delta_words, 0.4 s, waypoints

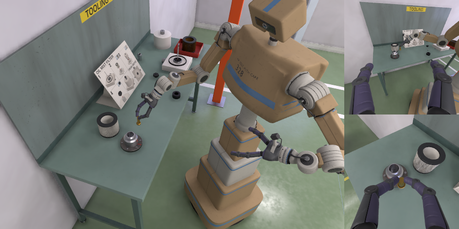R -154 1012 981, -60 71 -36, -52 0 86, 9, tips 0 -13 145, 0 12 146. L 309 772 623, -75 28 60, 61 -6 79, 126, tips 0 75 146, 0 -74 147. Base. Camera 2032, 2 71 70, 100 -3 0

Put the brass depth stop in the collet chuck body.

R left 18 down 1 near 47 ccw 2 close 9t500520490i500471484 L right 0 tipaway 0 B500500500
